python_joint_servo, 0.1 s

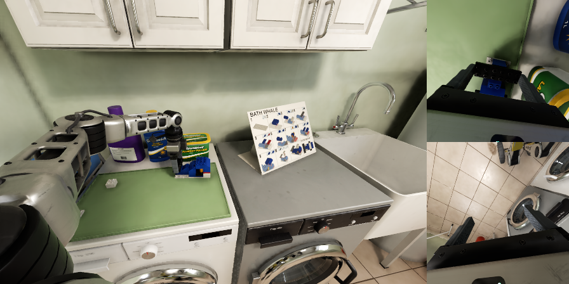R joints -10 106 31 135 -65 92 -129, 278 -292 1087, 0 0 -100, 0 100 0, 110. L joints 88 64 -100 62 95 -79 -55, 479 514 920, 0 0 -100, 80 61 0, 95. Torso joints 435. Base. Head 36 29. Camera 113 53 1336, 71 52 -48, 59 -81 0
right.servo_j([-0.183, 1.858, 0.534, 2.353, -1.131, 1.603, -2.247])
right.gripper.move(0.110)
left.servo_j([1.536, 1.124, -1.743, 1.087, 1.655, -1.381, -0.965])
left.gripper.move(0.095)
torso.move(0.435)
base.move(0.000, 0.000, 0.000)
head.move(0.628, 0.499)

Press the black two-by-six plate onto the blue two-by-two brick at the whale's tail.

right.servo_j([-0.190, 1.868, 0.536, 2.350, -1.128, 1.596, -2.247])
left.servo_j([1.507, 1.113, -1.743, 1.067, 1.660, -1.355, -0.975])
left.gripper.move(0.085)
head.move(0.627, 0.499)
